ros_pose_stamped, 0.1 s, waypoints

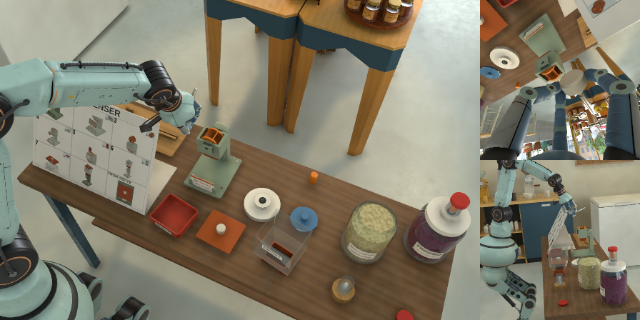R 467 -174 284, 41 -3 -91, 80 50 34, 27, tips 0 -6 146, 43 25 147, -7 5 146. Base. Camera -179 -622 1203, 53 24 -82, 44 -90 2
pose: {position: {x: 0.4668, y: -0.1736, z: 0.2844}, orientation: {x: 0.492, y: 0.845, z: 0.094, w: 0.188}}
gripper: {position: 0.0269}
thumb: {thumb_x: 0.0000, thumb_y: -0.0056, thumb_z: 0.1455}
index: {index_x: 0.0434, index_y: 0.0254, index_z: 0.1470}
middle: {middle_x: -0.0068, middle_y: 0.0050, middle_z: 0.1463}
base: {forward: 0.0000, left: 0.0000, turn_left: 0.000}

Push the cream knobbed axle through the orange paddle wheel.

pose: {position: {x: 0.3845, y: -0.2165, z: 0.2494}, orientation: {x: 0.507, y: 0.855, z: 0.048, w: 0.095}}
gripper: {position: 0.0117}
thumb: {thumb_x: 0.0000, thumb_y: 0.0027, thumb_z: 0.1416}
index: {index_x: 0.0328, index_y: 0.0185, index_z: 0.1457}
middle: {middle_x: -0.0036, middle_y: 0.0021, middle_z: 0.1443}
base: {forward: -0.0001, left: 0.0000, turn_left: 0.000}
